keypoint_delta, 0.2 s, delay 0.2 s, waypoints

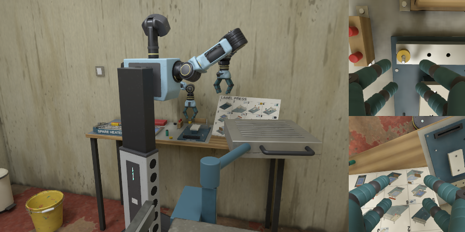R 310 235 1551, 0 100 0, -81 0 58, 45, tips 19 -31 131, 19 30 131, -19 30 131, -19 -30 131. L 114 469 1817, 0 100 1, 96 1 -27, 37, tips 19 24 131, 19 -29 131, -19 -21 131, -19 21 131. Base. Camera 1426, 0 25 97, 100 2 0

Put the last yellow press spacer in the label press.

R500500500503500497496500503t500501500i500501500m500501500r500499500 L499458500494500501509500497t500498500i500506500m500499500r500500500 B500500500
